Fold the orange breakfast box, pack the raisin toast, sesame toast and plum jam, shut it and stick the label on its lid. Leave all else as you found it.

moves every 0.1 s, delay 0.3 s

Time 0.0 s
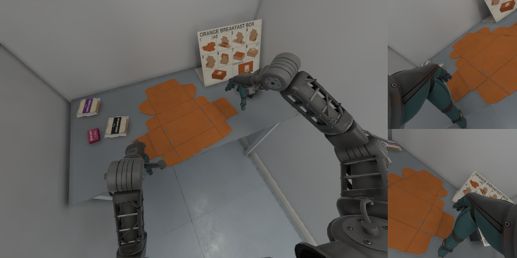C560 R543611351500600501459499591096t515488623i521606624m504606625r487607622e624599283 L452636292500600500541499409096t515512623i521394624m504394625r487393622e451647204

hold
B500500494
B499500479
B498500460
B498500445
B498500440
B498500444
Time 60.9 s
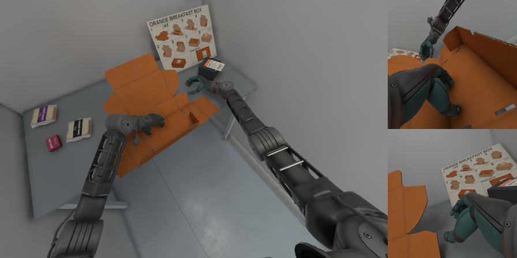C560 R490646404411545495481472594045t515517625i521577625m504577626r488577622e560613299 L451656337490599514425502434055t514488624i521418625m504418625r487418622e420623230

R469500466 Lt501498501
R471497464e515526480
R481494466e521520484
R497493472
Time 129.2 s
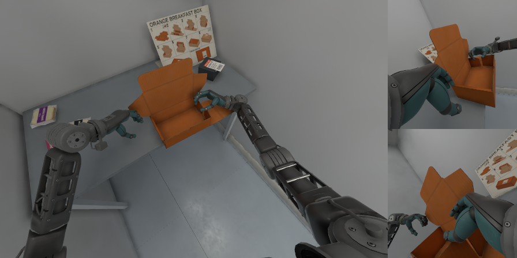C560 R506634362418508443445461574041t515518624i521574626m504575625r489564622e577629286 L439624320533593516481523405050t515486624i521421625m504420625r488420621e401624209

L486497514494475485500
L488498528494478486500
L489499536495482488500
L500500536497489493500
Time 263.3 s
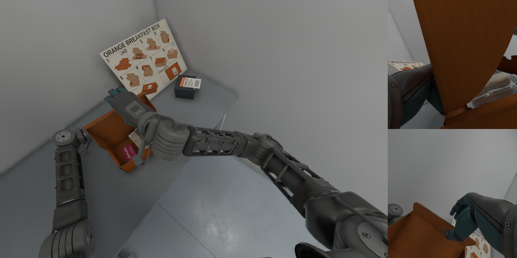C560 R441584318450575544443434549038t515521624i521575626m504574625r488574622e555613299 L420647334555579528448558437060t515491624i521416626m504415625r488415622e415623227

R474511525486500484500
R487506513493500492500
hold
hold
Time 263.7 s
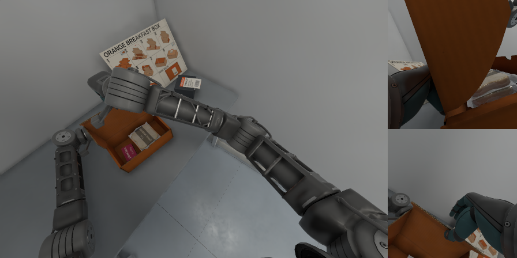C560 R429587328475595521428467561038t515520624i521573625m504574625r488574621e537597301 L420647334555579528448558437060t515491624i521416626m504415625r488415622e415623227

R500501500
R499501500500500501500t500505500i500496500m500496500r500495500
R502501499502500503500t500501500i500495500m500495500
R506501497504500505500m500495500r500495500
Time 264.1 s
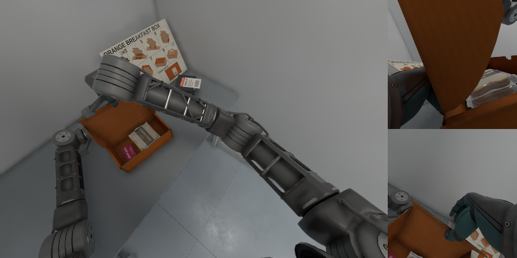C560 R429588329477595520428469562038t515520624i521573625m504574625r488574621e536596301 L420647334555579528448558437060t515491624i521416626m504415625r488415622e415623228

R508502496506500507500t500498500i500495500m500495500r500495500
R508502495506500507500i500495500m500495500r500495500
R507502495506500507500i500495500m500495500r500495500
R507502495506500507500i500495500m500495500r500495500
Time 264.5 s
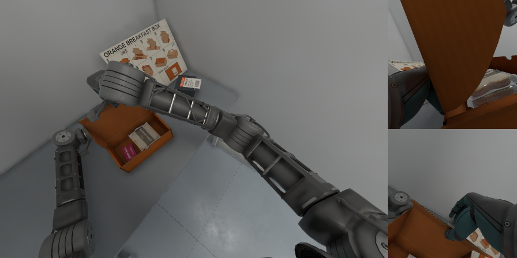C560 R430588328471593525430462560031t515522624i521568625m504568625r488568622e539600301 L420647334555579528448558437060t515491624i521416626m504415625r488415622e415623228

R507502496506500507500i500495500m500495500r500495500
R508502496505500507500i500495500m500495500r500495500
R508502496505500507500i500495500m500495500r500495500
R507502495506500508500i500495500m500495500r500495500e517512498
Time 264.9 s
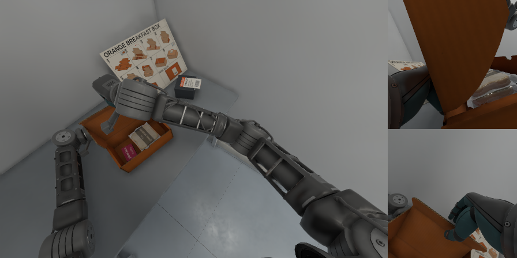C560 R433588327463587532434451557025t515521625i521562625m504561625r488561622e545606301 L420647334555579528448558437060t515491624i521416626m504415625r488415622e415623228

R507507494508500510500i500495500m500495500r500495500
R508511494511500512500i500494500m500495500r500495500
R508515493512500514500t500504500m500497500r500496500
R507514492512500515500t500508499i500498498m500500499r500496500
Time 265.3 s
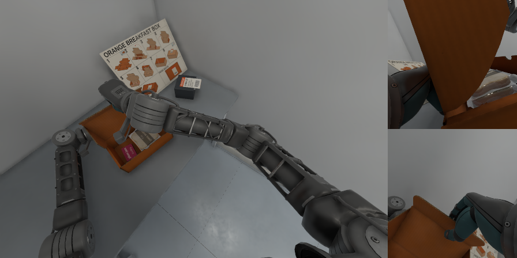C560 R435589325453579540441438552019t515521625i521556626m504555625r488555622e552612299 L420647334555579528448558437060t515491624i521416626m504415625r488415622e415623228

R506515493512500515500t501514497i499496497m500499498
R505516495513500514500t501517496i499494496m500498498
R504517497513500514500t501513496i499494497
R503517498512500515500t501510497i500493498m500496499r500497500
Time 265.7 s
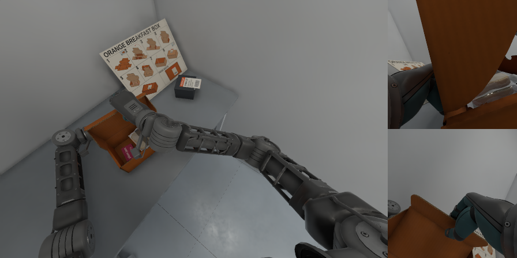C560 R438593323439560551455420540008t515528624i521552624m504553624r488550622e561624291 L420647334555579528448558437060t515491624i521416626m504415625r488415622e415623228

R501518499512500515500t501508498i500492498r500497499e502532458
R500519500511501514500i499491497m501496499r501496498e498527459
R499518502510501512500t501510497i499491497m501496499r501496498e495520466
R498518503509501511500e496511480
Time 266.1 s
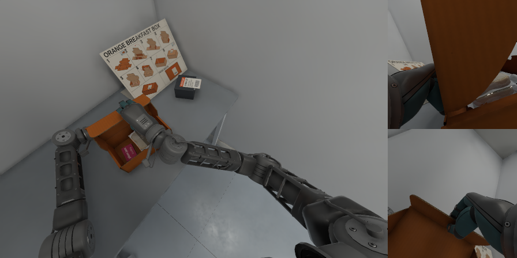C560 R439598322429537560472407524000t516536622i521550624m504551624r487550622e565636277 L420647334555579528448558437060t515491624i521416626m504415625r488415622e415623228

R497519504509500511500r500497499e498502498
R495520505510500512500
R494521506510500512500
R495518505507499509500m500494498r501495497
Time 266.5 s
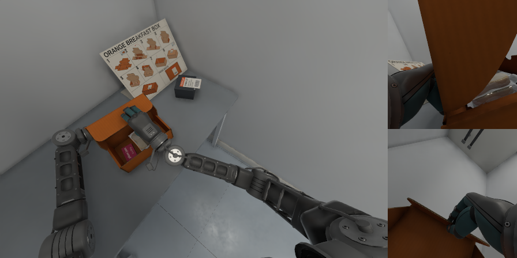C560 R439602322425515564489401510001t516534623i521549625m505551625r487550622e564641269 L420647334555579528448558437060t515491624i521416626m504415625r488415622e415623228

R496514503503499504500
hold
R498510501498500499500
hold
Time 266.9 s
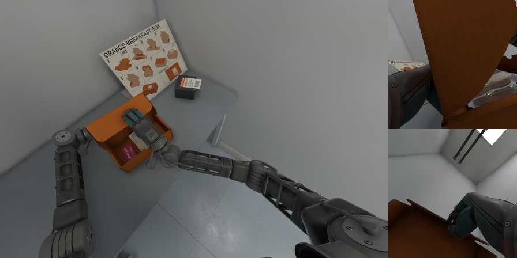C560 R437605323424496564503400497002t515535623i521550625m504553625r487552623e563637276 L420647334555579528448558437060t515491624i521416626m504415625r488415622e415623227

hold
R499508501496500497500t502510497
R501500499491500491500t501505499i499495499m500496499r501497499
R503492496485500484500t500499500i500501500m500501500r500501500
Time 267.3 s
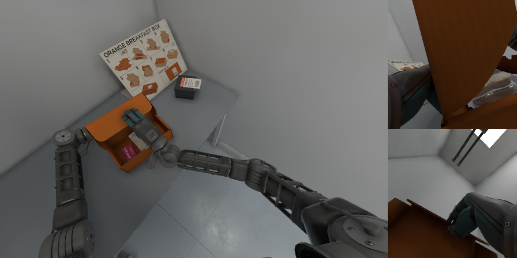C560 R437605323424494564504400496002t515535623i521550625m504553625r487552623e562637276 L420647334555579528448558437060t515491624i521416626m504415625r488415622e415623227

R505488494485500484500t500498500i500502500m500502500r500502500e500520464
R506486494489500488500t500496500i501506500m500504499r500505500e498511478
R504484496491500490500t500488501i501520500m500514500r500519500e502499502
R504483497491499490500t500484501i501527497m500514499r500523500e507487524
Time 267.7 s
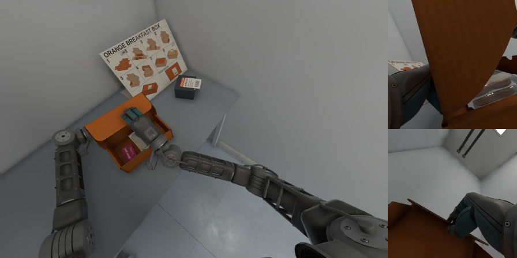C560 R439603322425515564489401510005t515533623i521551626m504554626r487553623e563642268 L420647334555579528448558437060t515491624i521416626m504415625r488415622e415623228

R505480495490499488500t500490501i500525494m500515500r501515499e511475542
R507477494488500486500t500498500i499509498e510466552
R503472496486500484500t500501500i499499501e498459552
R495468502484500481500i499494502
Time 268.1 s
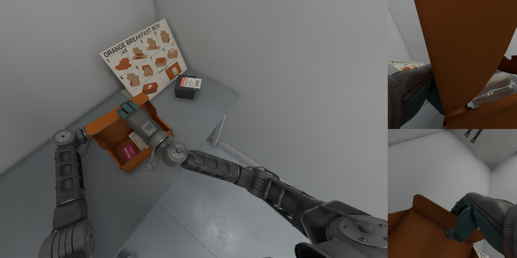C560 R441597320428533561475406522038t515519624i522575624m504569625r487574623e566638275 L420647334555579528448558437060t515490624i521416626m504415625r488415622e415623228

R485463509484499480500i500496501
R478462515483499480500
R474470518483499480500e455441530
R472488521482500479500e461439524
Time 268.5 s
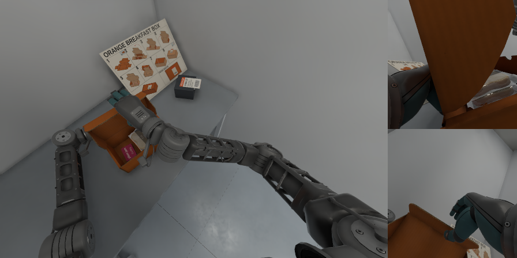C560 R440585320439561551454421540038t515520624i521574625m504574625r488574622e560621294 L420647334555579528448558437060t515490624i521416626m504415625r488415622e415623228

R472506525482500478500e464447514
R472518528481500478500
R476520522484500482500
R487513512
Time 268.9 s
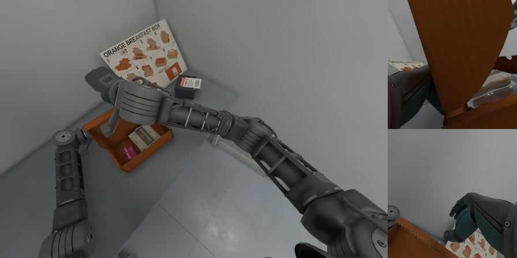C560 R430580328461586533434449556038t515520624i521573625m504574625r488574622e543598304 L420647334555579528448558437060t515490624i521416626m504415625r488415622e415623227

hold
R501502500500500500500
hold
R499500500
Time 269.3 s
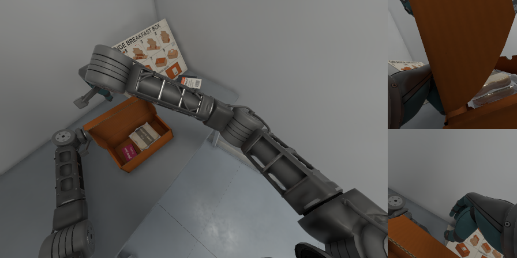C560 R424585334476595520428469561038t515520624i521573625m504574625r488574622e534590303 L420647334555579528448558437060t515490624i521416626m504415625r488415622e415623227

R500501500
R506508494498500498500
R512515487496500495500
R516520482494500494500
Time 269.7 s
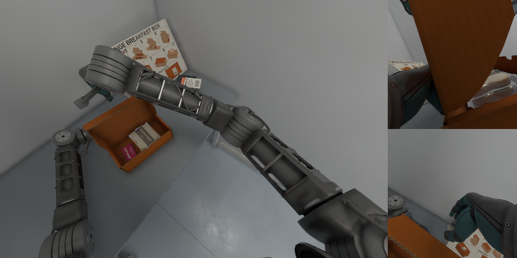C560 R424585334476595520428469561038t515520624i521573625m504574625r488574622e534590303 L420647334555579528448558437060t515490624i521416626m504415625r488415622e415623228

R517521481494500493500
R517522482494500493500
R517522483494500493500
R516523483494500493500t499499501
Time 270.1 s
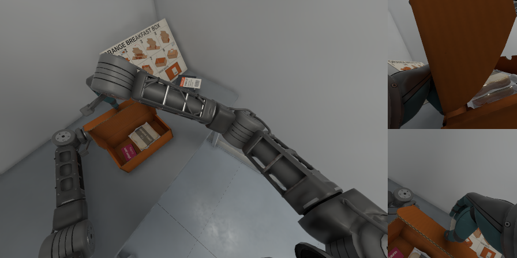C560 R430592327483598514426478563037t515521624i521573625m504574625r488574622e537594303 L420647334555579528448558437060t515490624i521416626m504415625r488415622e415623228

R516523483494500493500
R515524484495500494500
R515525485e514514499
R513526487501500501500e520517499
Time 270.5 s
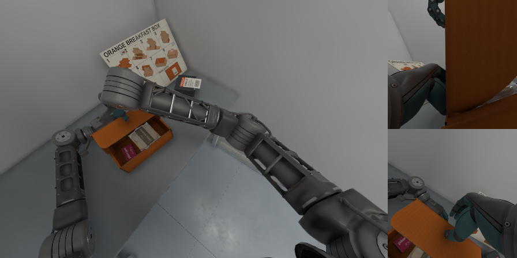C560 R437601320492600506424491565037t515521624i521573625m504574625r488574622e540599302 L420647334555579528448558437060t515490624i521416626m504415625r488415622e415623227

R511525490505500505500t499499500
R508521493508500510500
R506517496511500513500
R504513498513500515500
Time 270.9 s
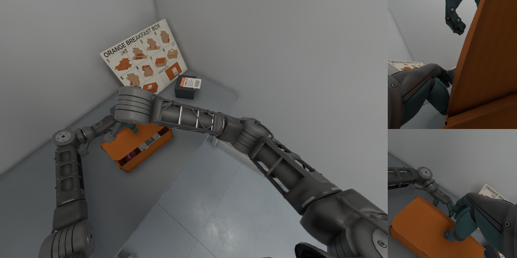C560 R442611315492600506424490565039t515519625i521573625m504574625r488574622e547605302 L420647334555579528448558437060t515490624i521416626m504415625r488415622e415623228

R503512499514500516500t499503500
R502511498513500516500
R502511498513500515500t500505499 Lt502500500
R501508499509499511500t501506499
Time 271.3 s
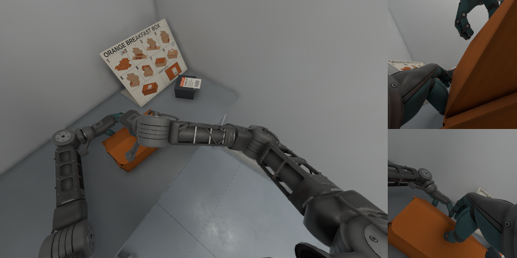C560 R444616314474594522428466561041t514517625i521573625m504574625r488574622e558614299 L420647334555579528448558437060t514491624i521416626m504415625r488415622e415623228

Rt501507499 Lt503500500
hold
Rt502506500 Lt504500500
Rt502507500
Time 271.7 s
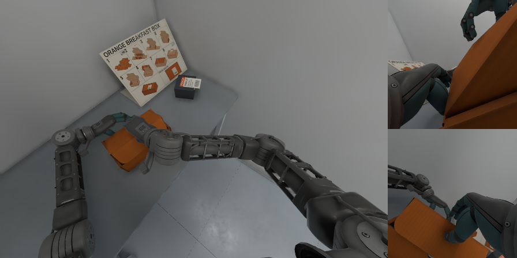C560 R444619313461587532434450556040t514518624i521573625m504574625r488574622e565620295 L420647334555579528448558437060t513491624i521416626m504415625r488415622e415623228

Lt504500500
Lt505500500
hold
Rt502505499
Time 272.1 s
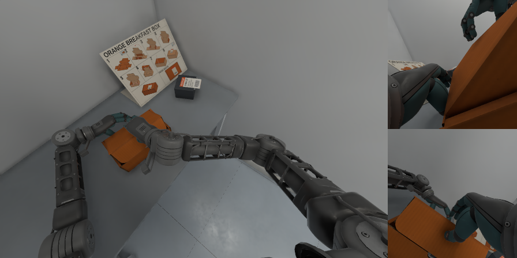C560 R444619313461586532434450556038t514520624i521573625m504574625r488574622e565620295 L420647334555579528448558437060t513491624i521416626m504415625r488415622e415623228

R497501502499500498500t503505499
R495502504495500494500 Lt505500501i501500500
R493503505493499491500t503504500 Lt506500501
R493503506492499490500
R494504504492499491500 Lt506500500i501499499
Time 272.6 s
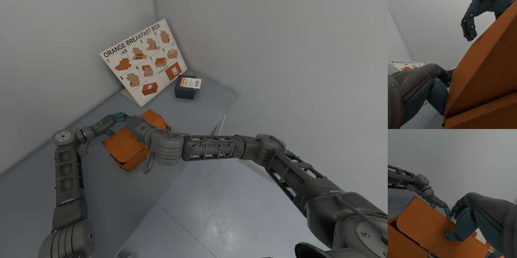C560 R444619313463588531433452556037t514521624i521573625m504574625r488574622e563619296 L420647334555579528448558437060t514491624i521416626m504415625r488415622e415623228

R495506503494499493500
R498509501
R500511499500500500500 Lt506500500
R502514497502500503500t502508500
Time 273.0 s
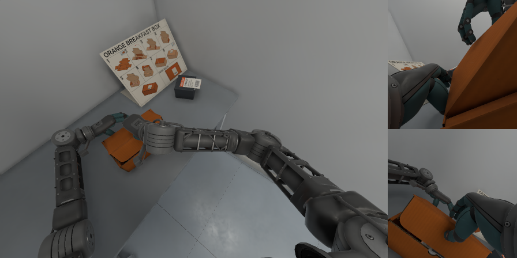C560 R443621314475595520427468560039t515519624i521573625m504574625r488574622e558615298 L419647334555579528448558437060t514491625i521416625m504415625r488415622e415623228

R503514496503500505500e513508496
R502511497504500505500t502509499 Li501499501
R501506499
Rt502509499
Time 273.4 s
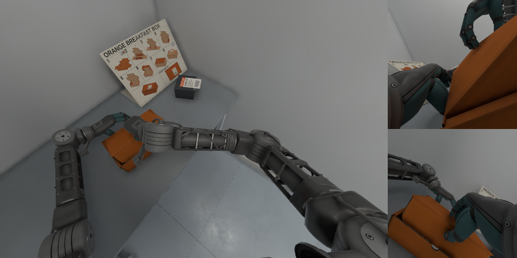C560 R444625313476595519426469560040t515518625i521573625m504574625r488574622e561617297 L419647334554579528448558437060t514491624i521416625m504415625r488415622e415623228

Lt507500500i501500500
Rt502509499
R499501501
R503503498
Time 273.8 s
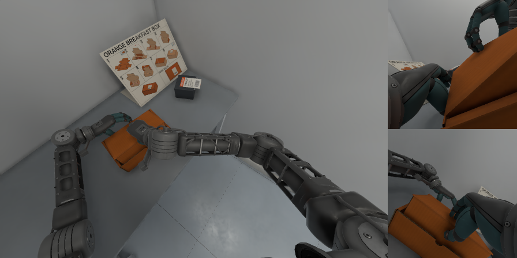C560 R445627312473594522427465559038t515520625i521573625m504574625r488574622e563618296 L419647334555579528448558437060t515491624i521416625m504415625r488415622e415622228

R507506495
R508511493499500499500 Lt506499500
R507516494498500498500m500498500 Li500499500
R505517495498500497500t501505499 Li499500500
R503515497498500497500t500503499m500496500 Lt502498500
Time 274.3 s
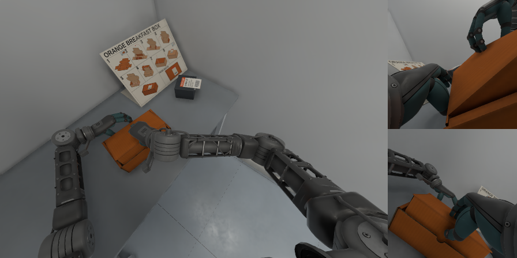C560 R447629311473594522427465559037t516523624i521574625m504576626r488574622e565619296 L420647334555579528448558437061t518492624i522416625m504415625r488415622e415623228

R502513498497500497500t499502499m500495499 Lt501498500
R502511498497500497500t499500499m500494498 Lt500498500
R501508499m500494498 Lt499498501
Rt499497500m500495499 Lt498499501
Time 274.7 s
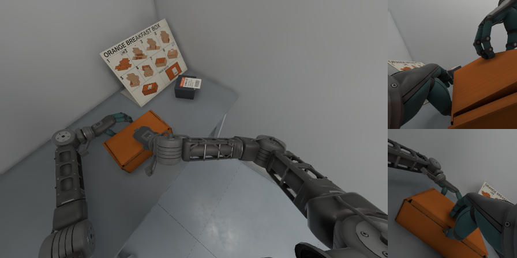C560 R448635309476595519426470560034t517525624i521573625m504577626r488574622e566621294 L420647334555579528448558437060t519491624i521416625m504415625r488415622e415623228

Rt499495501
Lt498500500
Lt498501499
Rm500498500
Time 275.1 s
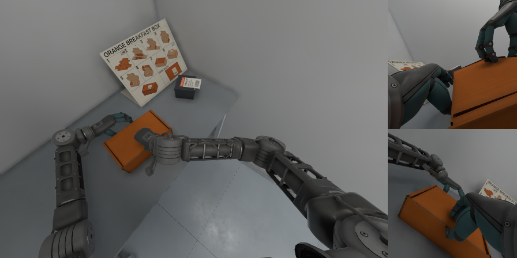C560 R449636309478596517425472561036t515522624i521573625m504572624r488574622e566621294 L420647334555579528448558437059t517490625i521416625m504415625r488415622e415623227

Rm500499501
hold
Rm501499501
R501498500500500500500
R501495500500499501500m501500500
R501491500
R501488501501499501500m499502500
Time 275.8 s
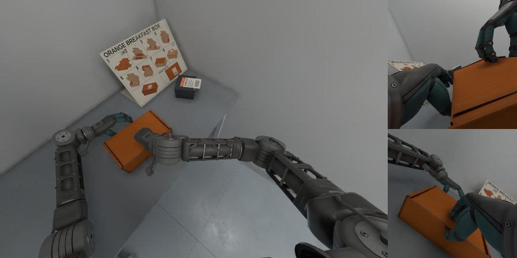C560 R449636309478596518426472561037t515521624i521573625m504572625r488574622e566621294 L420647334555579528448558437060t516491624i521416625m504415625r488415622e415623227

R500490501
hold
hold
hold
